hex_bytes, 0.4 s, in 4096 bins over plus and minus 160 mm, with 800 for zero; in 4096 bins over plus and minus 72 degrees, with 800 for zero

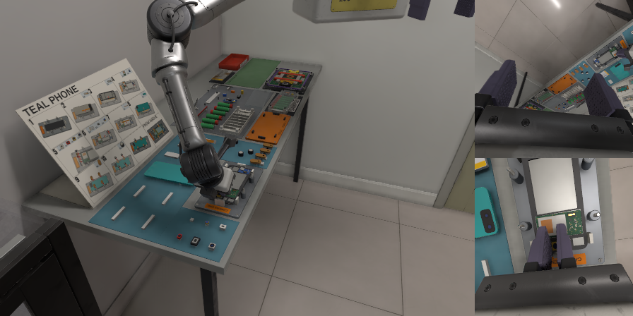R -46 565 692, 19 82 54, 94 0 -35, 11. L 384 122 674, 0 100 0, -97 0 -24, 94. Base. Camera 1413, 0 56 83, 100 0 0

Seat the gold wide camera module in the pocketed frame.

7F380C822800800800E9B800800800800800800000800800800
